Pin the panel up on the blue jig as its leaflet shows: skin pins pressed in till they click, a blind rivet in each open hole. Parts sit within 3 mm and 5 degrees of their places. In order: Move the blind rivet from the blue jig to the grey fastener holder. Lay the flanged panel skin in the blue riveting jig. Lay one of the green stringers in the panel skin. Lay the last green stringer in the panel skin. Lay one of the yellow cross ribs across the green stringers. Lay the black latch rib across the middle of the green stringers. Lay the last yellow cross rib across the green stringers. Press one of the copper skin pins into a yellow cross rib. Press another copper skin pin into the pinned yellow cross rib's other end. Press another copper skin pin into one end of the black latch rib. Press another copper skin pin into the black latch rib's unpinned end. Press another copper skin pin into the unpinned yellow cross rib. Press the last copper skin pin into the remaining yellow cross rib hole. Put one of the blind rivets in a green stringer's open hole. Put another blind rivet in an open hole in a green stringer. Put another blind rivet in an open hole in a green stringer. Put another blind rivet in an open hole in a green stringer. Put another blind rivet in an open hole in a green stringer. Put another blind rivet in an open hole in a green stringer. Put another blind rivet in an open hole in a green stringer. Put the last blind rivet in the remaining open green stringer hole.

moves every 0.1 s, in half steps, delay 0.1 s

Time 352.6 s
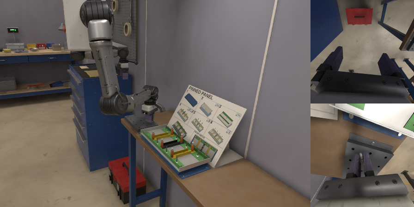C520 R496636559500600500447500415012e456582487 L445597667500600500531500405094e363552665

R503504508500494500500
hold
hold
hold
R500506498
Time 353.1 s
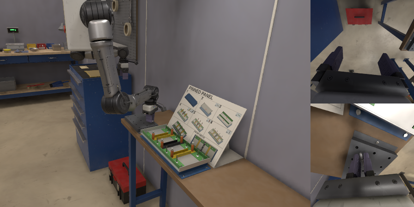C520 R497636561500600500450500413012e458582489 L445597667500600500531500405094e363552665

R500514500
R498516500
R498514502
R500510500
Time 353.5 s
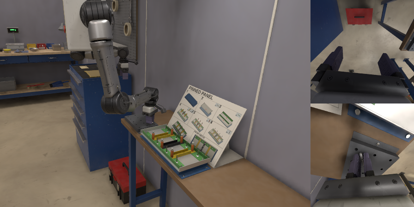C520 R497639561500600500450500413012e458582489 L445597667500600500531500405094e363552665

R500504500500500500510
R500500500500500500508
hold
hold
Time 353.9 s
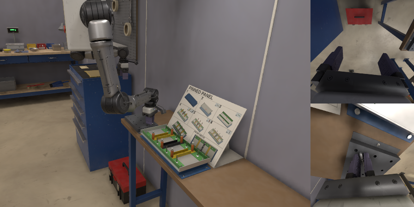C520 R497640561500600500450500413017e458582490 L445597667500600500531500405094e363552665

hold
hold
R500486500
R500472500
R500462500
